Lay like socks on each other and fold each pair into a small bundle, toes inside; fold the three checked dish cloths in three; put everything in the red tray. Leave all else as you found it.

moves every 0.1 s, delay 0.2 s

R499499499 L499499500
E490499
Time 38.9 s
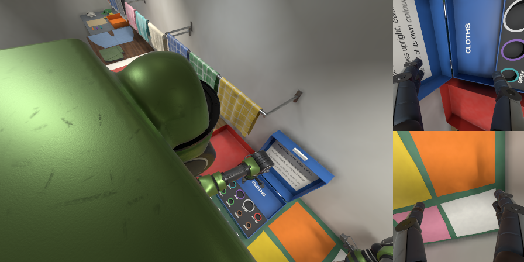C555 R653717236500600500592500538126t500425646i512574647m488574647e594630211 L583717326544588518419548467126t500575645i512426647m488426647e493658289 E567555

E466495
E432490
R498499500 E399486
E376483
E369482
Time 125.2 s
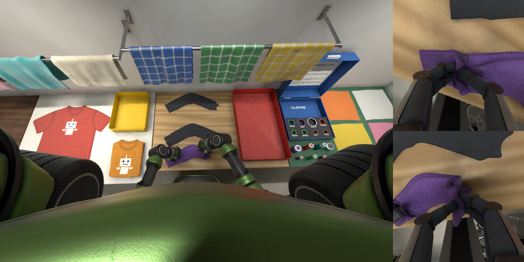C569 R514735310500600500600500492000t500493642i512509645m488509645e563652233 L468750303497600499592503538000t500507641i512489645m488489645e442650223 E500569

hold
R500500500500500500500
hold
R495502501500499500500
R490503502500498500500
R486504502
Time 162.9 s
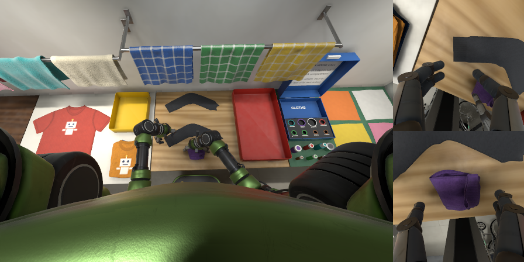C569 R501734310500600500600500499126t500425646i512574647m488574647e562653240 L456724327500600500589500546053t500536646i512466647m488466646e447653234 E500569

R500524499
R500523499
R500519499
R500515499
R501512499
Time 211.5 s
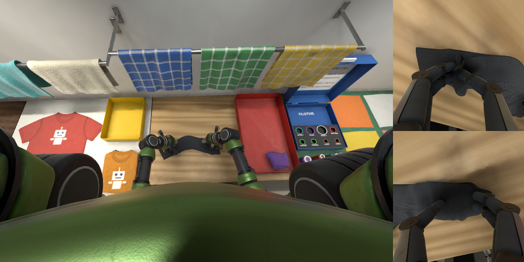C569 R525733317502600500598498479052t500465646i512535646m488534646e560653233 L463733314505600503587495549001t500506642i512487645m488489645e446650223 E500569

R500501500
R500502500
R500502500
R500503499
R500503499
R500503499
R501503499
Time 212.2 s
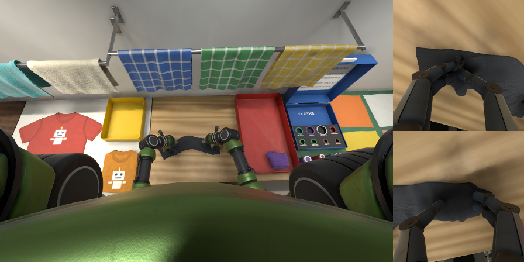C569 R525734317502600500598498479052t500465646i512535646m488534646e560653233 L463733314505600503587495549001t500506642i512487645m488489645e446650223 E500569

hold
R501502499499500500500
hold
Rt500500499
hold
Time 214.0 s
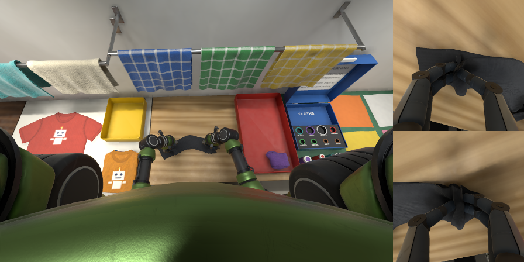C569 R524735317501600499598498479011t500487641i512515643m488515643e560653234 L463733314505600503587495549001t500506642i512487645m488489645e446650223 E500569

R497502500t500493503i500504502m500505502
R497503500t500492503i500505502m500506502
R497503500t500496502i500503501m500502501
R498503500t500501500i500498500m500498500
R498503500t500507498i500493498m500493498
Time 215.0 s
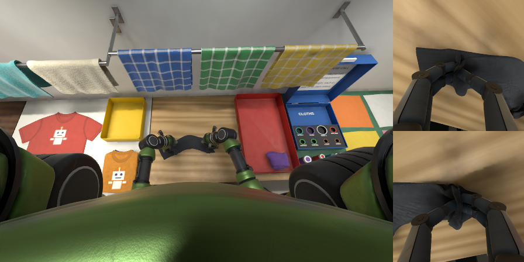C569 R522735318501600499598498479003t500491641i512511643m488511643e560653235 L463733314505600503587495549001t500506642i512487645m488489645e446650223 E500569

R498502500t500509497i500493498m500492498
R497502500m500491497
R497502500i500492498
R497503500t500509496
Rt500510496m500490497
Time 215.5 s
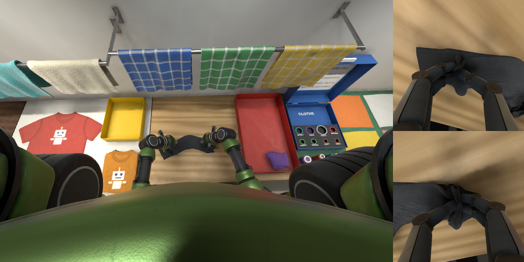C569 R521735318502600499598498479002t500492641i512511644m488511644e560653236 L463733314505600503587495549001t500506642i512487645m488489645e446650223 E500569

R498502499
R499502499
Ri500491497
Rm500489497
R500502499
hold
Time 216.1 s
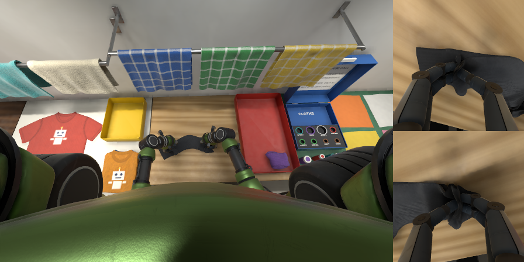C569 R520735318502600499598498479002t500491642i512510644m488511645e560653236 L463733314505600503587495549001t500506642i512487645m488489645e446650223 E500569

Rt500511495i500491497m500489496
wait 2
R499496500i500490496
R498492499
R497488500
R497486499t500512495m500489496
R495485500501499500500
R493485501501498501500
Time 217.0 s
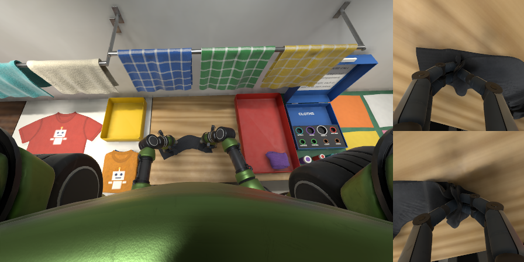C569 R520733318502600499598498479002t500491642i512510644m488511645e560653235 L463733314505600503587495549001t500506642i512487645m488489645e446650223 E500569

R491485502501497501500
R490485502500496501500m500488495
R490485502500496501500
R490486503500496501500
R488489503500496501500
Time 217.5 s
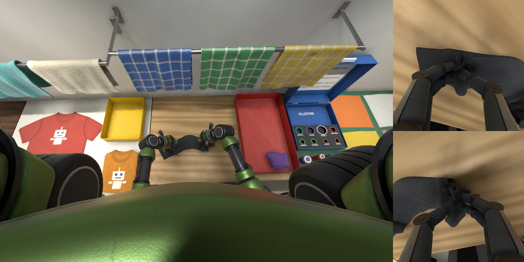C569 R516726319501600500599499483002t500491643i512510644m488510645e561653236 L463733314505600503587495549001t500506642i512487645m488489645e446650223 E500569

R486492503500496500500
R484494502500496500500
R484495502500496500500
R484495503500496500500
R485495503500497500500
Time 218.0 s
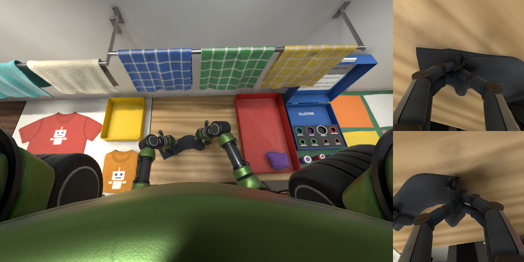C569 R510722320500600500599500489001t500491643i512510644m488510645e560653239 L463733314505600503587495549001t500506642i512487645m488489645e446650223 E500569

R489496502
R494498500500499501500
hold
hold
hold
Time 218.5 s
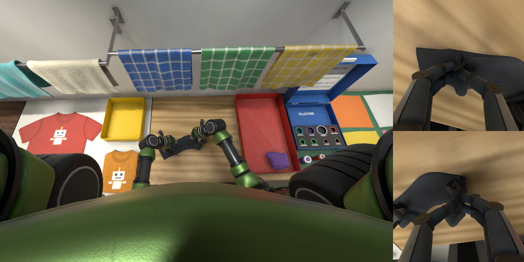C569 R506721321500600500600500492001t500491643i512510644m488510645e559654242 L463733314505600503587495549001t500506642i512487645m488489645e447650223 E500569

hold
hold
R501500500
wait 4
R495501500500499501500
R490502501500498502500
R486503501500497503500
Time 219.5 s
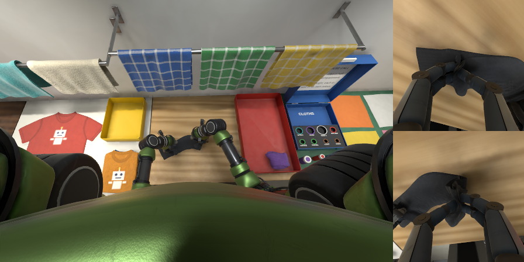C569 R506721321499600500600501492001t500491643i512510644m488510645e559654242 L463733314505600503587495549001t500506642i512487645m488489645e446650223 E500569

R485502502500497503500
R485502501500497504500
R485503501501497504500
R486506501501498505500
R488509501501498505500
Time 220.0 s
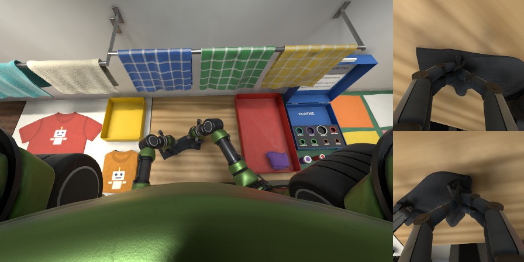C569 R500722322496600500600504496001t500491643i512510644m488510645e558654245 L463733314505600503587495549001t500506642i512487645m488489645e447650223 E500569

R490511501500499506500
R491512501500499506500t500513494
R491512501500499506500
R491511501500499506500
R494508500i500490496
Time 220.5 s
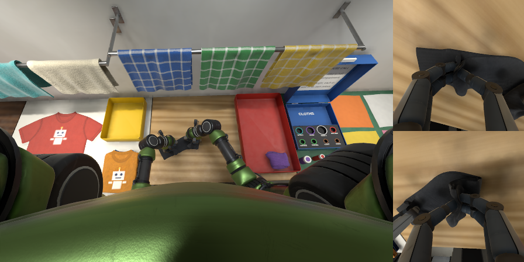C569 R495726323488599500599512499001t500491643i512510644m488510645e557654247 L463733314505600503587495549001t500506642i512487645m488489645e447650223 E500569

R497504500
R499501499
hold
hold
hold
hold
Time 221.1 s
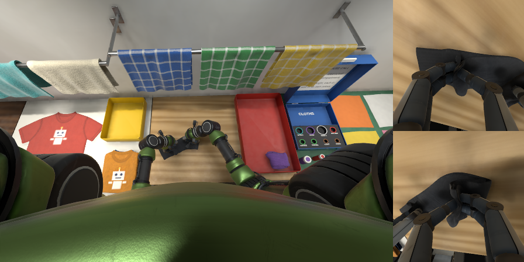C569 R492729323483599500599517500001t500491643i512510644m488510645e556654249 L463733314505600503587495549001t500506642i512487645m488489645e447650223 E500569

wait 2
R501499499t500511495i500491497m500490496
Rt500504498i500496499m500495498
R501498499t500494502i500505502m500504501
Rt500491503i500507502m500507502
Rt500491503i500508502m500508502
R500499499t500494501i500505501m500505501
Rt500498500i500502500m500502500
hold
Rt500498500i500503500m500502500
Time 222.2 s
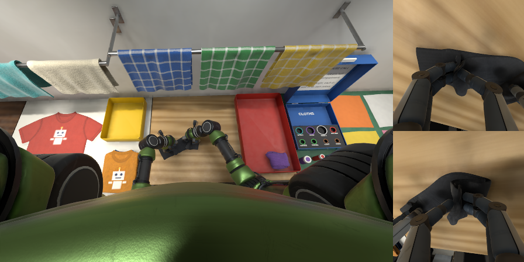C569 R492729323483599500599517500018t500482646i512517647m488517647e556654249 L463733314505600503587495549001t500506642i512487645m488489645e447650223 E500569

R501499499
Rt500498500i500502500m500502500
hold
R500497499t500499500i500501500m500501500
R500493499m500501500
R500489499t500498500m500502500
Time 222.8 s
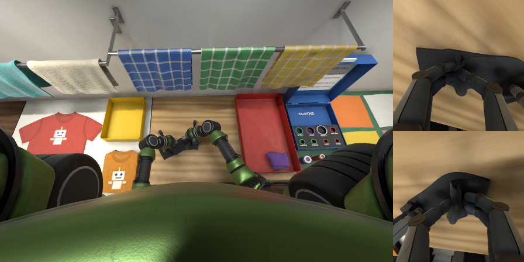C569 R492728323483599500599517500023t500479646i512520647m488519647e556654248 L463733314505600503587495549001t500506642i512487645m488489645e447650223 E500569

R500487499t500499500i500501500
R500489499
R500493499
hold
hold
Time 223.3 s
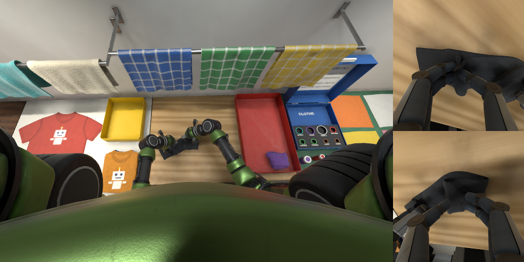C569 R492724323483599500599517500026t500478646i512521647m488521647e557654247 L463733314505600503587495549001t500506642i512487645m488489645e447650223 E500569

hold
R506490500
R512482500t500496500i500504500m500503500
R524481500500500499500t500495500i500505500m500504500
R533487499500500498500t500497500i500503500m500503500
R540493499t500494500i500506500m500507500
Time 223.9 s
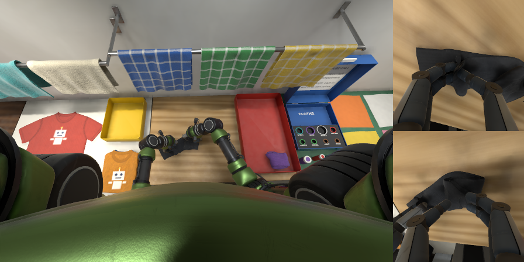C569 R495720323483599500599517500029t500476646i512523647m488523647e557654246 L463733314505600503587495549001t500506642i512487645m488489645e447650223 E500569

R542495500500500498500t500497500i500503500m500504500
R542495500500500497500t500491500i500509500m500509500
R542495500t500497500i500503500m500503500
R541495500500500497500t500490500i500510500m500510500
R542495499500500497500t500497500i500503500m500503500
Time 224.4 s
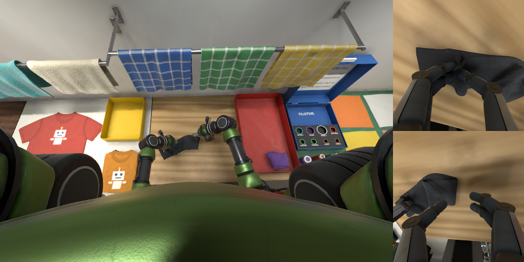C569 R512717324486599500599514500045t500468646i512530647m488531647e558654241 L463733314505600503587495549001t500506642i512487645m488489645e446650223 E500569

R541494500500500497500t500490500i500511500m500510500
R542495500500500497500t500497500i500503500m500503500
R541495500500500497500t500490500i500511500m500511500
R539496500499500497500t500492500
R527497499
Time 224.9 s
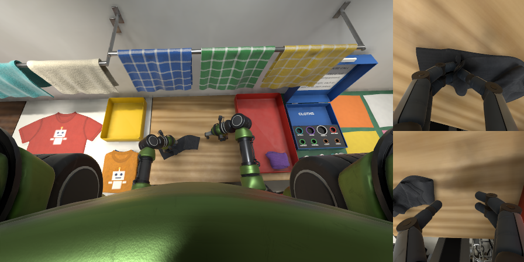C569 R530715324489599500599511500062t500459646i512539647m488539647e557653238 L463733314505600503587495549001t500506642i512487645m488489645e446650223 E500569

R514498499i500504499
R504499499500500499500
hold
hold
hold
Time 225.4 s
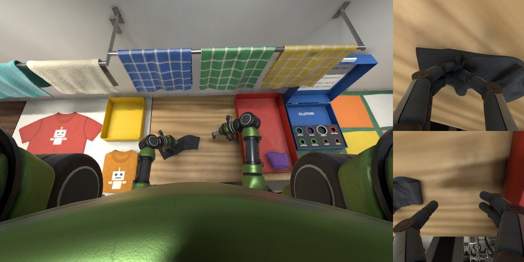C569 R539714324491600500600509499078t500452646i512547646m488547647e555653238 L463733314505600503587495549001t500506642i512487645m488489645e446650223 E500569

hold
L501494500499500501500
L502488500498501503500
L502484501498501504500
L503483501498502504500
L505483502499504502500
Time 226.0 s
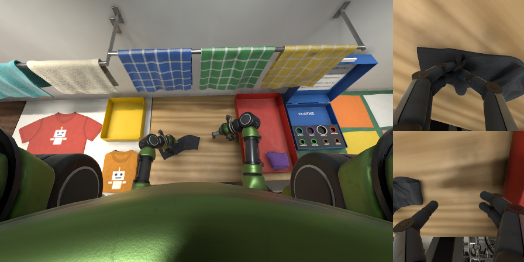C569 R539714324491600500600509499078t500452646i512548646m488547647e555653238 L463732314503600502587496549001t500506642i512487645m488489645e446650223 E500569

L508484503499506501500
L510485504500508500500
L511485504500508500500
L511485504500509500500
L512485504500509500500
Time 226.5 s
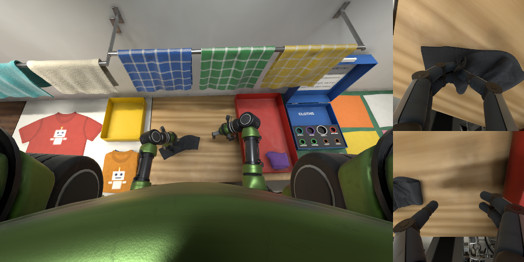C569 R539714324491600500600509499078t500452646i512548646m488547647e556653238 L465725316500600500590500543001t500506642i512487645m488489645e444651224 E500569

L514487505500509500500
L516490505500509499500
L517492505500509499500
L518493505500510499500m500511496
L518493506500510500500t500489495
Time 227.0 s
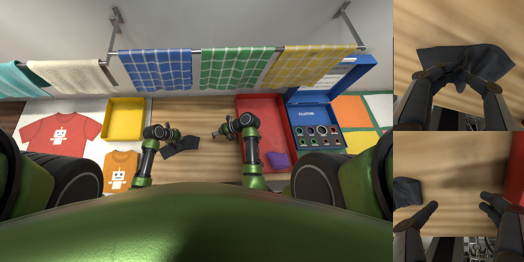C569 R539714324491600500600509499078t500452646i512548646m488547647e556653238 L471719318500600500595500531001t500506642i512487645m488489645e443651228 E500569

L518494505500510500500
L518497505500509500500i500512496
L518501504500508500500
L519504504500508500500t500488494i500512495
L518505503500508499500m500511495
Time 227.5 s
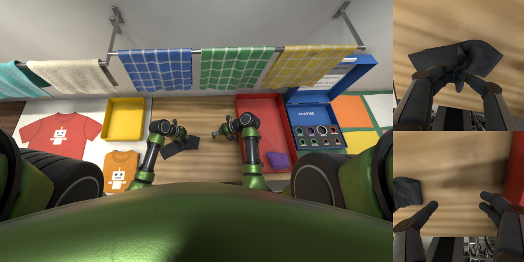C569 R539714324491600500600509499078t500452646i512548646m488547647e556653238 L479717320500600500599500517000t500506642i512487645m488489645e442653234 E500569

L518505503500508499500
L518505503500507499500
L516507503500506500500
L514509502500505500500
L512510501500504500500
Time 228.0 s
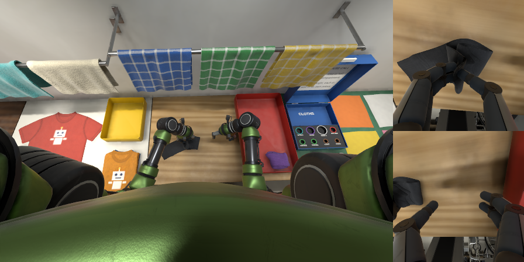C569 R539714324491600500600509499078t500452646i512548646m488547647e555653238 L487719322500600500600500505000t500506642i512488646m488489645e443653240 E500569

L512510500500504500500
L512510501500504500500
L511509502500504500500
L508507501
hold
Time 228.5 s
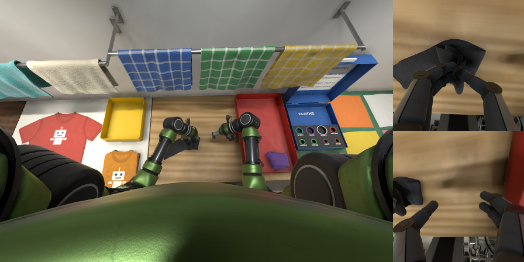C569 R539714324491600500600509499078t500452646i512548646m488547647e555653238 L492723323500600500600500498000t500506642i512488646m488489645e444654244 E500569

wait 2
Lt500489495
L500500499i500511496m500510496
L501500499t500494497i500508497m500507497
L502500499t500505501i500500499m500499500
L502500499t500512503i500496501m500494501
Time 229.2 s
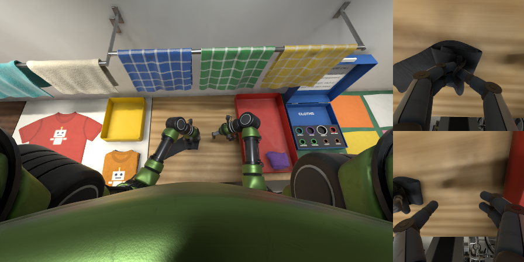C569 R539714324491600500600509499078t500452646i512548646m488547647e555653238 L494725323500600499600500496000t500506642i512488646m488489645e445654246 E500569

Lt500512503i500495501m500493501
L501500499t500513502i500492501m500491501
L502500499t500506501m500495501
L505500499t500504500m500497500
L509500499t500501500m500498500
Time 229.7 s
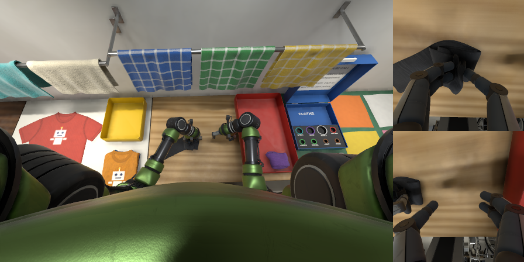C569 R539714324491600500600509499078t500452646i512548646m488547647e555653238 L495725323500600499600500496021t500520645i512482646m488482646e445654246 E500569

L511500499m500499500
L512500499t500501500i500499500m500499500
L511500499
L511499499t500502500i500498500m500498500
L508495499
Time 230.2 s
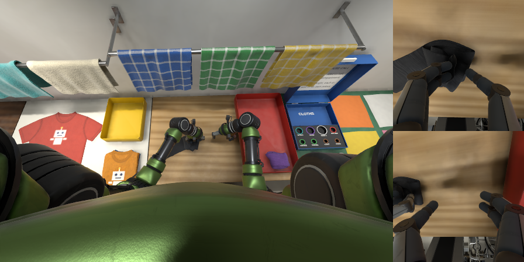C569 R539714324491600500600509499078t500452646i512548646m488547647e555653238 L499726323500600499600500496025t500522645i512479646m488479646e445654248 E500569

L504490500t500502500i500498500m500498500
L501486499
L500485499t500502500i500498500m500498500
L500485499
L500485499
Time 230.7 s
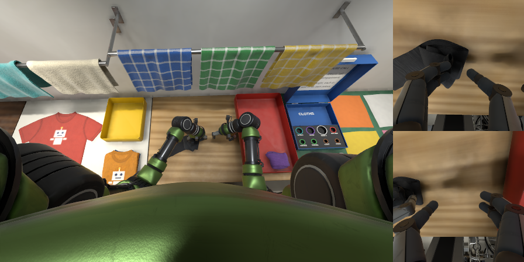C569 R539714324491600500600509499078t500452646i512548646m488547647e555653238 L502722323500600499600500496030t500524645i512477647m488477647e445654248 E500569

hold
L499495499
hold
hold
L487497497501496500500t500502500i500497500m500497500
L473496495501492500500t500504500i500495500m500495500
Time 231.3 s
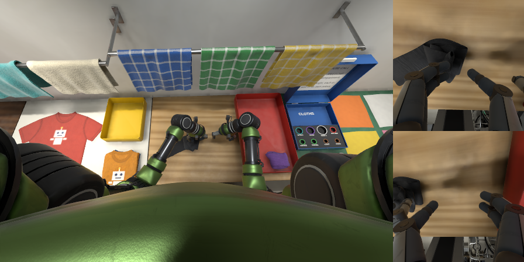C569 R539714324491600500600509499078t500452646i512548646m488547647e555653238 L502718323500600499600500496033t500526645i512476647m488476647e445654248 E500569

L462495493501489500500t500504500
L460495493501489500500t500504500i500496500m500496500
L460494493500489500500t500504500i500497500m500497500
L461495492500489500500i500497500m500497500
L464500491500489500500
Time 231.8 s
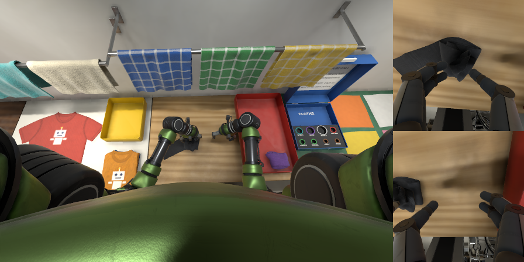C569 R539714324491600500600509499078t500452646i512548646m488547647e555653238 L491717322500600500600500507041t500530645i512471647m488471647e442653240 E500569

L467506489500489501500t500502500i500498500m500498500
L469510487500490501500
L469511486500490501500i500498500m500498500
L469511486500490501500t500501500
L469511487500490501500t500501500
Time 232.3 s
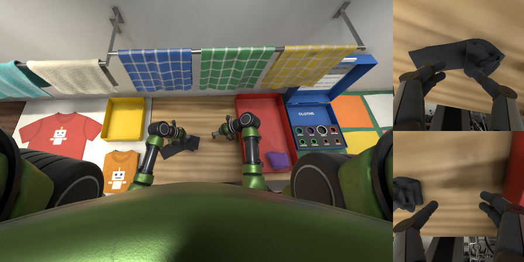C569 R539714324491600500600509499078t500452646i512548646m488547647e555653238 L476717318500600500597500523048t500533645i512468647m488468647e442652230 E500569

L469511487500490501500
L470511487500490501500t500502500i500499500m500499500
L470511487500490502500
L471511488500491502500i500499500m500499500
L480508491500494501500
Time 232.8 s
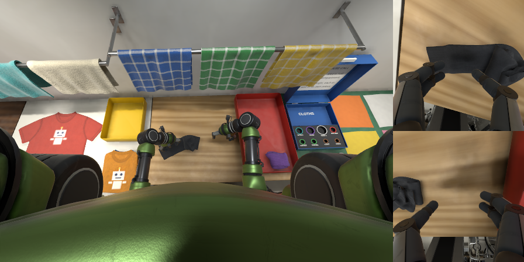C569 R539714324491600500600509499078t500452646i512548646m488547647e556653238 L462722313500600500593500537050t500534645i512467647m488467647e446650222 E500569

L490504495
hold
hold
hold
L500505500
